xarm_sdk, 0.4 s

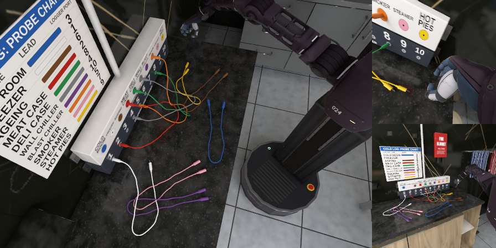R 226 -758 128, 26 18 -95, 51 -86 -3, 13, tips 14 21 90, 14 58 92, 5 36 62, -8 33 56, -18 33 50. Base. Camera 802 0 903, -28 -41 -87, -79 61 -3
arm.set_servo_cartesian([226.1, -758.2, 127.6, -178.4, -18.5, 30.2])
arm.set_gripper_position(137)
arm.move_thumb(14.5, 21.2, 90.3)
arm.move_index(14.3, 57.6, 91.5)
arm.move_middle(4.7, 36.1, 62.5)
arm.move_ring(-8.4, 33.5, 56.0)
arm.move_little(-17.6, 33.0, 50.3)
base.move(0.0, 0.0, 0.0)

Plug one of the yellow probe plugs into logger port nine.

arm.set_servo_cartesian([225.9, -759.9, 83.9, -180.3, -18.2, 35.0])
arm.set_gripper_position(139)
arm.move_thumb(14.6, 21.1, 90.3)
arm.move_index(14.3, 57.5, 91.5)
arm.move_middle(5.2, 36.1, 62.2)
arm.move_little(-17.8, 33.0, 50.0)
